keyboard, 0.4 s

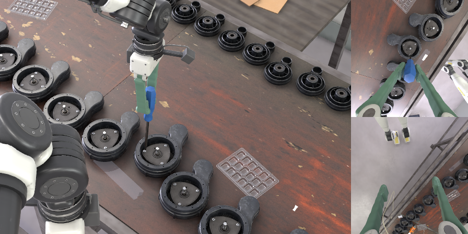R -129 836 417, 0 100 0, -12 0 99, 124. L -38 1049 924, -3 99 -14, -35 -14 -93, 23. Camera 1241, 2 77 64, 100 -3 0

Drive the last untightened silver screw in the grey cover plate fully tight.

L> a1 s2 i1 q48 j7 x23
